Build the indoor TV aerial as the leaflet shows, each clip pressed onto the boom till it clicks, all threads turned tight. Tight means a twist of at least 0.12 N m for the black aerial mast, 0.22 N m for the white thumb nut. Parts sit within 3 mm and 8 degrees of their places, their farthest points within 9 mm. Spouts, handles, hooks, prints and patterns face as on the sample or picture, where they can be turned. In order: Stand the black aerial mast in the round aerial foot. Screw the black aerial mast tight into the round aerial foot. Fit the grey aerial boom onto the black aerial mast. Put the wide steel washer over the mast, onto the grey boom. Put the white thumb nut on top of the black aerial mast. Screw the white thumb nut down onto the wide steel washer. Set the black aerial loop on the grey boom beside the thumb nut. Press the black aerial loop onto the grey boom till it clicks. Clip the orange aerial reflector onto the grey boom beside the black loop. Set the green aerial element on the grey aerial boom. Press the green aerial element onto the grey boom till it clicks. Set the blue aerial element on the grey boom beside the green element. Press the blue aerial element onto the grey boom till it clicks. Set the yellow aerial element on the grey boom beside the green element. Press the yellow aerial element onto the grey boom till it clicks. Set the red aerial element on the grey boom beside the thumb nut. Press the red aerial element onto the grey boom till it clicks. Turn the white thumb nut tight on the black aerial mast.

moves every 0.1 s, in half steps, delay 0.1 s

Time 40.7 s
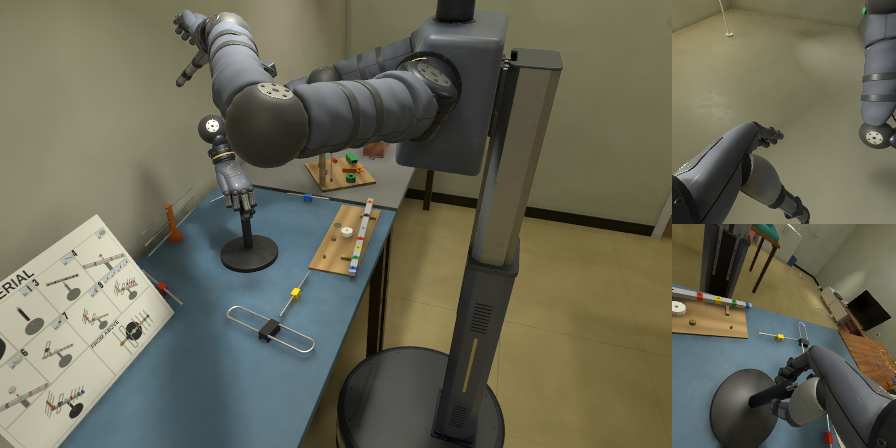C534 R441665512499600500554500416020t515526625i524561626m506561626r490540566l478539559e493597559 L425564494429561535498548412096t515512623i521394624m504394625r487393622l472396602e480554380

R501500504500592500500t502519495i499495497m500492497
R500500502498594500500t502518495i498492497m500491496l501501497
R500500500500592502500t503519493i498490496m499489495r500500497e532490578
R500500498500582502500t503519494l501500498
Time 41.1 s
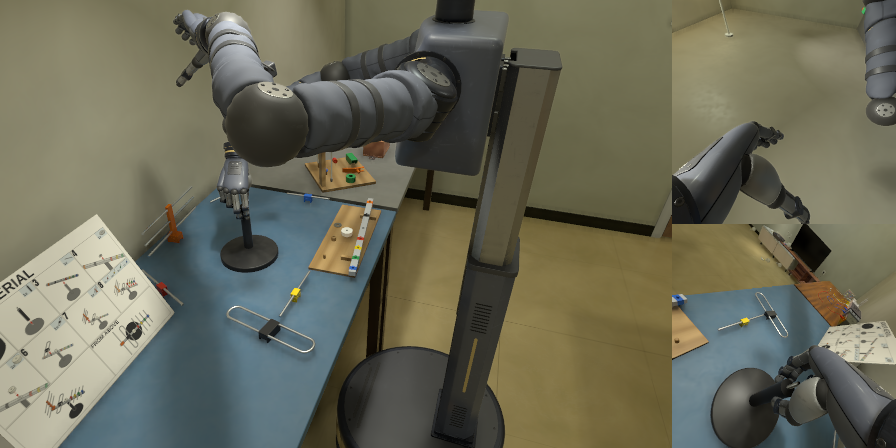C534 R441665513500600501491501400017t515530624i524562625m507561625r490540563l479540557e500599580 L425564495429561535498548412096t515512623i521394624m504394625r487393622l472396602e480554380

R502500498498572500500r500500497l500500498
R502500498498568500500m500491496r500500497l500500498e514498526
R502500498500568500500e518518515
R500500500500570500500r500501497l500501498
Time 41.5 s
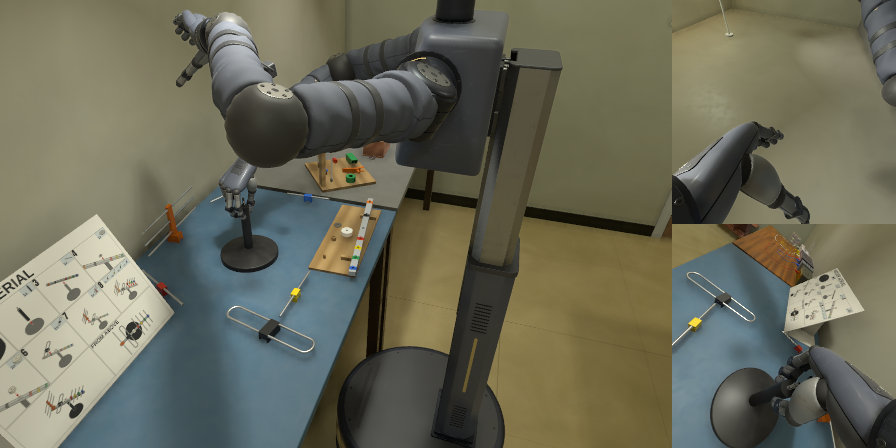C534 R441665513500600501441501419017t515529624i524561625m506560625r490540560l478540554e504596590 L425565494429561535498548412096t515512623i521394624m504394625r487393622l472396602e480554380

R500500498500572500500
R500500498500582500500
R498500498500594500500r500501499l500501498
R498500500500604502500
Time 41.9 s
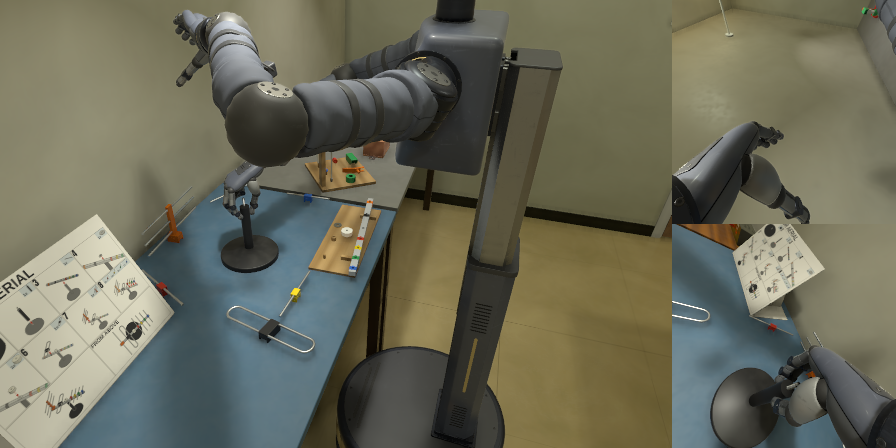C534 R441665512501600500407501463017t515529624i524561625m506560625r490541557l478541553e508603589 L425564494429561535498548412096t515512623i521394624m504394625r487393622l472396602e480554380

R498500500502610502500e489546425
R498500500502614500500r500501499
R498500500502614500500i498492497e479528398
R500500500502614498500t501509498i499496499m500496499e471502399
